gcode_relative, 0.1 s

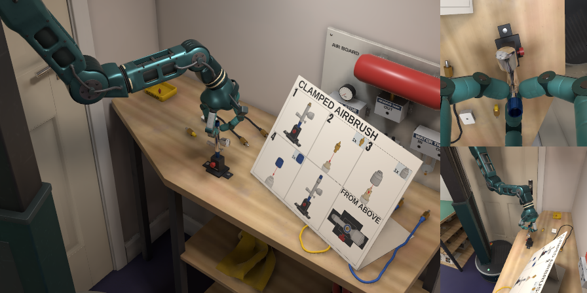R 353 -366 139, -2 7 -100, -37 93 7, 14, tips 0 -14 136, 13 8 137, -14 8 137. Camera -934 -701 1171, 75 19 -63, 24 -97 -1

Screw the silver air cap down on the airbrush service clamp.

G91 G1 X0.0 Y0.0 Z0.0 A-0.1 B0.2 C-5.3 S0.0
M100 (thumb) 0.0 5.7 -3.8
M100 (index) -7.9 -4.0 -6.3
M100 (middle) 7.7 -4.3 -6.0
